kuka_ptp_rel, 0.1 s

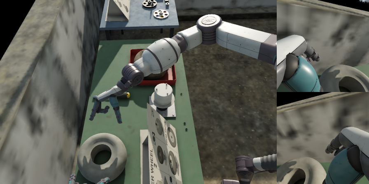R joints 104 45 -88 86 83 -24 56, 891 -91 174, 0 72 -70, 100 -1 0, 84, tips 21 -14 152, 22 127 154, 8 55 93. L joints 88 49 -64 84 89 -36 38, 891 188 171, 1 -72 -70, -100 -2 1, 85, tips 21 14 152, 21 -128 153, 9 -54 93. Torso joints 423. Base. Camera 623 380 1043, 12 -59 -80, -99 -14 -4

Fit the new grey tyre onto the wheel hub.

R: PTP_REL {A1 -0.81, A2 -0.39, A3 -0.18, A4 -0.78, A5 0.26, A6 0.81, A7 -0.81}
R: GRIP(84.7)
L: PTP_REL {A1 -0.81, A2 -0.39, A3 -0.08, A4 -0.76, A5 0.37, A6 0.74, A7 -1.09}
